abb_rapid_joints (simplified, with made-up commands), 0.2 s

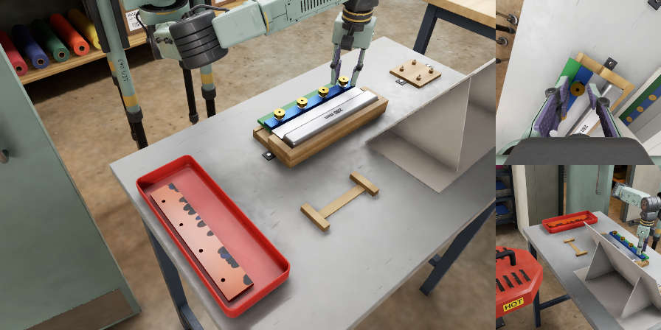R joints 10 114 -77 92 -65 101 138, 600 329 74, 0 1 -100, 76 64 0, 33. Torso joints 567. Base. Camera 1213 -238 603, -62 30 -73, 45 89 -1
MoveAbsJ [9.7,113.8,-77.1,92.3,-65.3,100.6,137.5], v10, fine, tool0;
g_MoveTo 32.8;
Set_torso [566.6];
Set_base [0.0,0.0,0.0];

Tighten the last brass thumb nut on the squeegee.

MoveAbsJ [8.7,109.9,-73.9,92.3,-68.7,104.0,109.5], v80, fine, tool0;
Set_torso [567.8];
